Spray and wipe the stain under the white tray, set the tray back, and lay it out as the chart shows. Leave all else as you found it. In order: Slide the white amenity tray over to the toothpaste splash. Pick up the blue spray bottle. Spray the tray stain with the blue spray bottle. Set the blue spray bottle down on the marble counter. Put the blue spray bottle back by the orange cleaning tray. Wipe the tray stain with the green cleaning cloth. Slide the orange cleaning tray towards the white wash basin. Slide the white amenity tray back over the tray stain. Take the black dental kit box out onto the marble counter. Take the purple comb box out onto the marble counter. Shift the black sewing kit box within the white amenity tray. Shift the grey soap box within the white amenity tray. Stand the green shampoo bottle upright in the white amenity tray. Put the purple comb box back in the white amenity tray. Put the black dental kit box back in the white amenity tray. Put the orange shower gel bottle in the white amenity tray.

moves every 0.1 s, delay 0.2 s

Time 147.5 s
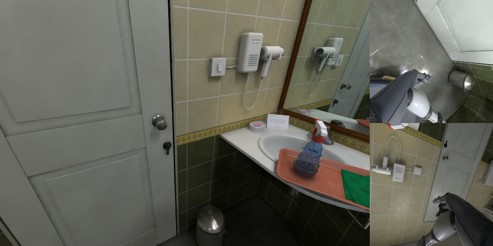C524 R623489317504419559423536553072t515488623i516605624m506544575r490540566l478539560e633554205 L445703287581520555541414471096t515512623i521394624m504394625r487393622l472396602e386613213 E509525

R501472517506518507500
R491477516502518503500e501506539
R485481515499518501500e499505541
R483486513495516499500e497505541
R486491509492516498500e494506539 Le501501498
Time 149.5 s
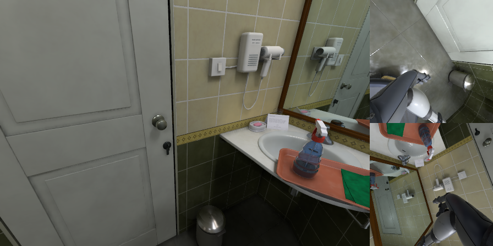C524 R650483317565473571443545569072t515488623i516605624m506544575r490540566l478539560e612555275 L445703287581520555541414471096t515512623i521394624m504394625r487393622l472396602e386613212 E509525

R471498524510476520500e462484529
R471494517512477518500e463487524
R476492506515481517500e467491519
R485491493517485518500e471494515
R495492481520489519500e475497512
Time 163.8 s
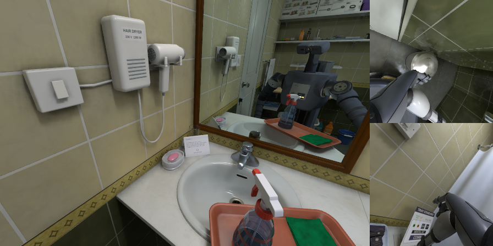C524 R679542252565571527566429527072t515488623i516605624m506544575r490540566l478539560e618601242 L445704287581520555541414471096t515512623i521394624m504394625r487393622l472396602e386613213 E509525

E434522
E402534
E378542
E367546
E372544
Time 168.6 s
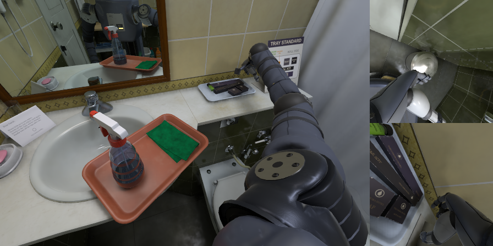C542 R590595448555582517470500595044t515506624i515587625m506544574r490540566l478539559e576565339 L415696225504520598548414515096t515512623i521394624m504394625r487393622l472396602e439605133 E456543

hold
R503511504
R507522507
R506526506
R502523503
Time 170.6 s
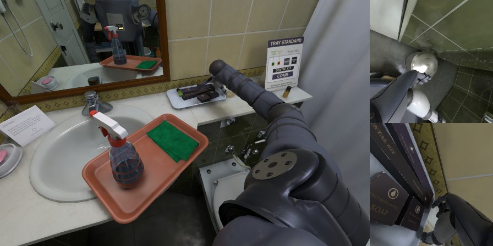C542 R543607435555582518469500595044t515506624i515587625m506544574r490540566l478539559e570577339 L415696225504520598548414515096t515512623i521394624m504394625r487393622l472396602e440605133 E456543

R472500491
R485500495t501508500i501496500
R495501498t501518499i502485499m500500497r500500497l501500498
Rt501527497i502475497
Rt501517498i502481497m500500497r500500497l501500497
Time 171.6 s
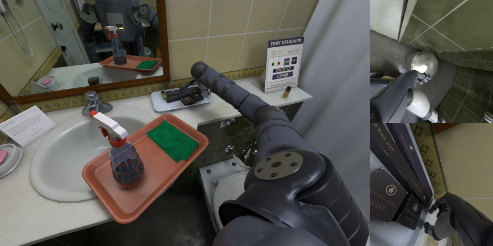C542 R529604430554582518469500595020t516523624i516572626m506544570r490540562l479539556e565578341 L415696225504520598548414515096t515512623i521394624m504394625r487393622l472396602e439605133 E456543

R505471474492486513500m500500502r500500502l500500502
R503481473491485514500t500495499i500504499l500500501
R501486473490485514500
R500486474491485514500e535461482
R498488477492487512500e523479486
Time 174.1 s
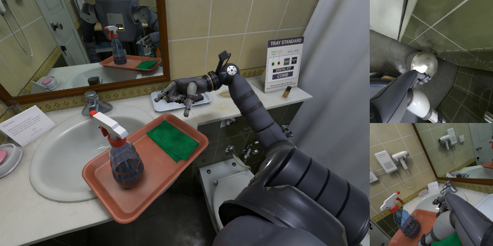C542 R482570345447533422415488552065t515492624i515602625m506544574r490540566l479539559e570605319 L415696225504520598548414515096t515512623i521394624m504394625r487393622l472396602e440605133 E456543

R471500474484500507500
R482501484490500504500
R491501492494501502500
R496500496
R498500498
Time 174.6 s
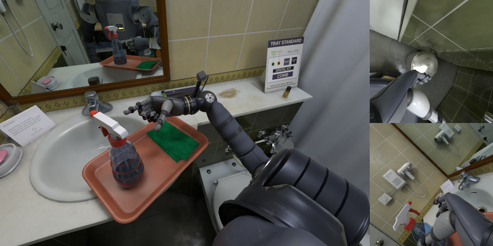C542 R466569331445500416416492554065t515492624i515602625m506544574r490540566l479539559e563615312 L415696225504520598548414515096t515512623i521394624m504394625r487393622l472396602e440605133 E456543

hold
hold
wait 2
Rt500499500i501501500m500500508r500499503
Rt500498500i503503500m499509529r500498518l501498510
Rt500497499i505504499m498536546r497518546l500505533
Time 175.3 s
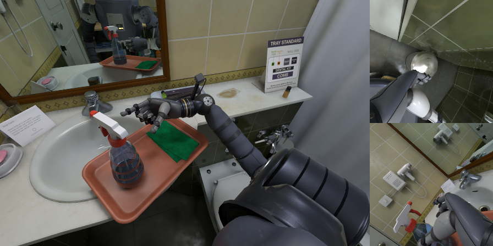C542 R466569331445499417417493555066t515492624i515602625m506543576r490540566l479539559e563615311 L415696225504520598548414515096t515512623i521394624m504394625r487393622l472396602e440605133 E456543

Rt500497499i505504499m498560541r495555552l496534548
Rt500497499i503503499m499554522r496562537l491562534
Rm500528504r500550511l492557512
Rm500511500r502522499l497533495
Rm500504500r501510498l501511495
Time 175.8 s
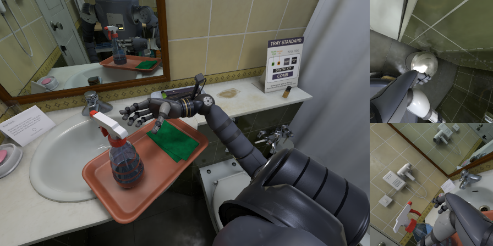C542 R466569331445499417417493555096t515488623i521603625m504602625r486597624l472591608e563615311 L415696225504520598548414515096t515512623i521394624m504394625r487393622l472396602e440605133 E456543

Rl501506497
R498500496t500509501i500497500m500496499r500497499l500499501
R492500487500499500500i500497500
R487500480t500508501i500498500m500495500r500495500
R485500477m500494501r500495500
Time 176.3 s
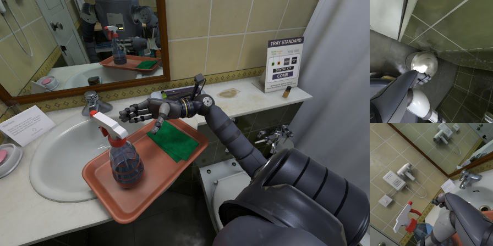C542 R464569328445499416417493555090t515495624i520598627m504603625r488603621l473598606e562615311 L415696225504520598548414515096t515512623i521394624m504394625r487393622l472396602e440605133 E456543

R485500477r500495500
R487500479m500496500
R488500481t500504501i501506499m500501500
R489500482t499500500i501507498m500499500
R491499485t500499500i500503498
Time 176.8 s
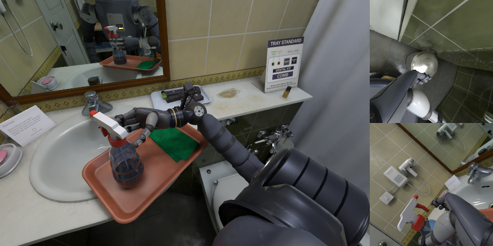C542 R456569317446499416416493554084t515498624i521596627m504597625r488597621l473596606e560617309 L415696225504520598548414515096t515512623i521394624m504394625r487393622l472396602e440605133 E456543

Ri500498500m500499500
R499500498500499500500t500499500i500497500
Rt500505501i500499501m500499500
Rt500501500i500500499r500498500l500498501
Rt500504500i500497500m500496500r500494500l500495502
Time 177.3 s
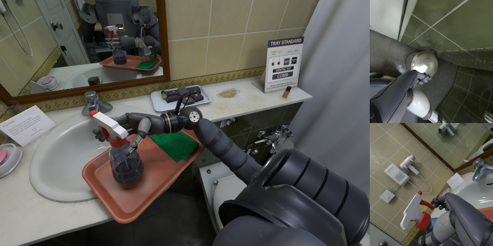C542 R454569313446499416416493554084t515498625i521598626m504596626r488597621l473596606e559618309 L415696225504520598548414515096t515512623i521394624m504394625r487393622l472396602e440605133 E456543

Ri500498499m500495499
Rt500503500i500496500m500495500r500494500l500496502
Rt500503500i500496500m500495500r500494500l500494501
Rt500503500i500495500m500495500r500494500l500494501
Rt500503500i500496500m500495500r500495500l500497500
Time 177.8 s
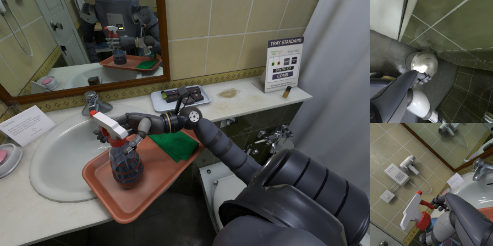C542 R454569313446499416416493554074t515502625i521594626m504590625r488589621l473589609e559618309 L415696225504520598548414515096t515512623i521394624m504394625r487393622l472396602e440605133 E456543

Rt500503500i500496500m500495500r500495500l499501499
Rt500503500i500496500m500495500r500495500l499503498
Rt500503500i500496500m500495500r500495500l499503498
Rt500504500i500496500m500495500r500495500l499503498
Rt500504500i500495500m500495500r500495500l499503498
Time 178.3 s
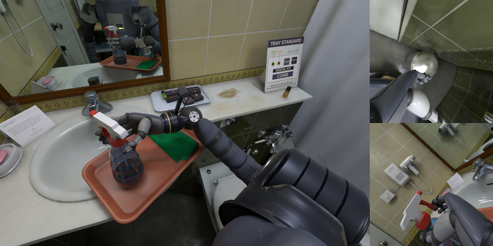C542 R454569313446499416416493554063t515507625i521587625m504582625r488581621l473582611e559618309 L415696225504520598548414515096t515512623i521394624m504394625r487393622l472396602e440605133 E456543

Rt500504500m500495500r500495500l499508498
Rt500499500i500501500m500495500r500495500
Ri500501500m500495500r500495500
Rm500495500r500495500
Rm500495500r500496500
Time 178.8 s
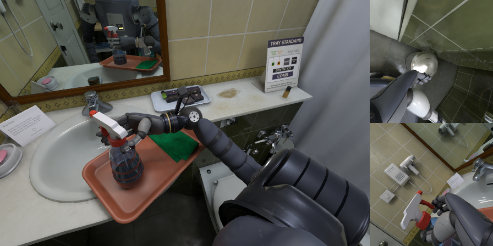C542 R454569313446499416416493554057t515508625i521586626m504575625r488574621l472590609e559618309 L415696225504520598548414515096t515512623i521394624m504394625r487393622l472396602e440605133 E456543

Rm500495500r500496500
Rm500495500r500496500
Rm500495500r500496500
Rm500495500r500496500
Rm500495500r500496500
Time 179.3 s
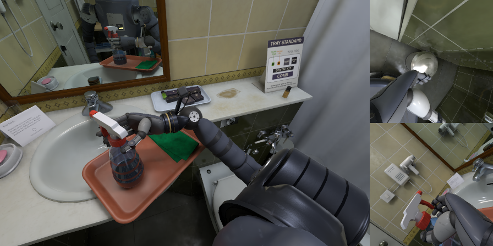C542 R454569313446499416416493554054t515507625i521586626m504567625r488567621l472590609e559618309 L415696225504520598548414515096t515512623i521394624m504394625r487393622l472396602e440605133 E456543

Rm500495500r500496500
Rm500495500r500496500
Rm500495500r500501500
Rm500495500r500501500
Rm500495500
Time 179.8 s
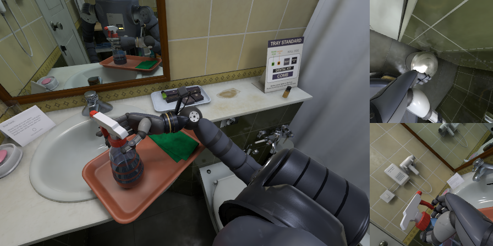C542 R454569313446499416416493554051t515507625i521586626m504559625r488563622l472590609e559618309 L415696225504520598548414515096t515512623i521394624m504394625r487393622l472396602e440605133 E456543

Rm500495500
Rm500497500
Rt500505500i500498500m500499499r500501500
Rt500511500i500496500m500499498
Rt500514499i500494500m500498498
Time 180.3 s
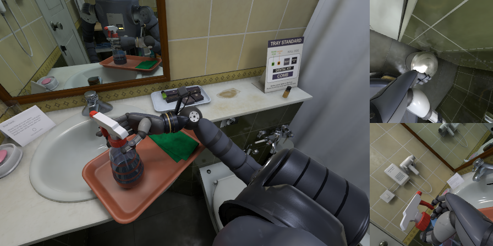C542 R454569313446499416416493554049t515507625i521585626m504556626r488565622l472590609e559618309 L415696225504520598548414515096t515512623i521394624m504394625r487393622l472396602e440605133 E456543

Rt500511499m500496498r500499500
Rt500512499i500492500m500492498
hold
Rr500498499
hold
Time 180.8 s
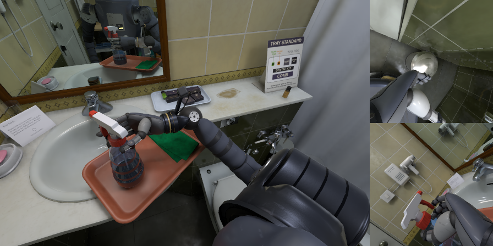C542 R454569313446499416416493554044t516510624i521583626m504556626r488565622l472590609e559618309 L415696225504520598548414515096t515512623i521394624m504394625r487393622l472396602e440605133 E456543

R500496500t500514499i500493499
R501484500
R506472501499501500500
R514465504498503499500
R524467510497505498500t502514499i500492500m501492497
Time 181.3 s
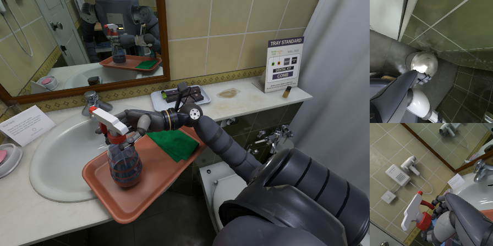C542 R455563313446499416416493554041t514512624i521581625m504554626r488564621l472590609e559616313 L415696225504520598548414515096t515512623i521394624m504394625r487393622l472396602e440605133 E456543

R538477519495507497500
R548488525493509496500
R552494526492509495500
R553497527492509495500
R553498528492510496500t504511499m500496498
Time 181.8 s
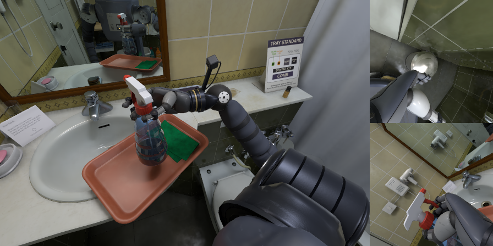C542 R475552323434495425425505566035t513515624i521579625m504551625r488563621l472590609e575609310 L415696225504520598548414515096t515512623i521394624m504394625r487393622l472396602e439605133 E456543

R553500528492510496500
R553502528492510495500
R553505528491511495500
R553508528491511495500
R552512527490511494500
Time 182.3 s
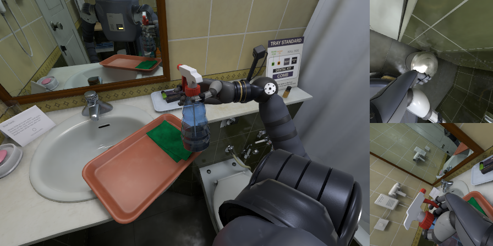C542 R504552339420491441441522578035t514515624i521579625m504551625r488563621l472590609e585608296 L415696225504520598548414515096t515512623i521394624m504394625r487393622l472396602e439605133 E456543

R551516527490512494500
R550519526490513494500
R549523526490514494500
R548526525489514493500t505510499
R547528524488514493500
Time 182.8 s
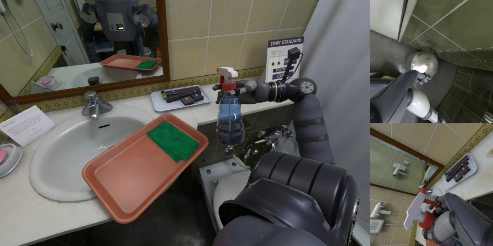C542 R531561354407491464464541583035t514515624i521579625m504551625r488563621l472590609e591606287 L415696225504520598548414515096t515512623i521394624m504394625r487393622l472396602e439605133 E456543

R546529524489514493500
R545529523489514493500
R539525520490512494500
R530519515492509496500
R519513510495507497500
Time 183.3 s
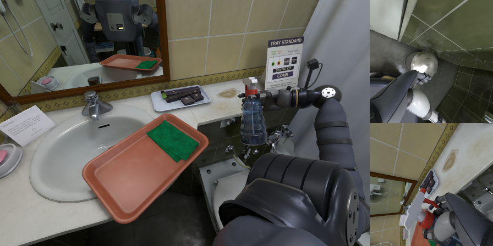C542 R555576367401498489490561579034t514516624i521579625m504551625r488563621l472590609e596602282 L415696225504520598548414515096t515512623i521394624m504394625r487393622l472396602e439605133 E456543

R508506505
hold
hold
R500500499499500499500
hold
